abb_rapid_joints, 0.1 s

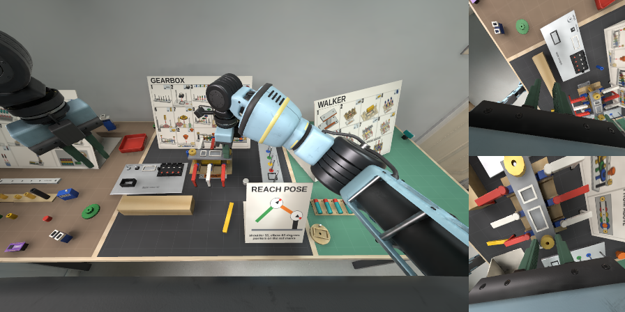R joints 100 0 -65 68 63 -105 158, 558 22 913, 1 0 -100, 99 -14 1, 33. L joints 117 66 -73 117 99 -105 -75, 431 327 1026, 0 -1 -100, 80 -60 1, 24. Torso joints 405. Base. Head 0 49. Camera 192 0 1307, 66 0 -76, 0 -100 0
T_ROB_R: MoveAbsJ [99.8,0.1,-64.7,68.1,63.5,-105.3,158.2], vmax, fine, tool0;
T_ROB_R: g_MoveTo 32.6;
T_ROB_L: MoveAbsJ [117.5,65.8,-73.0,116.8,98.5,-105.1,-74.9], vmax, fine, tool0;
T_ROB_L: g_MoveTo 24.2;
Set_torso [404.7];
Set_base [0.0,0.0,0.0];
Set_head [-0.1,49.1];

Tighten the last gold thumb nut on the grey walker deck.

T_ROB_R: MoveAbsJ [101.2,0.8,-67.2,68.1,66.2,-103.7,137.7], vmax, fine, tool0;
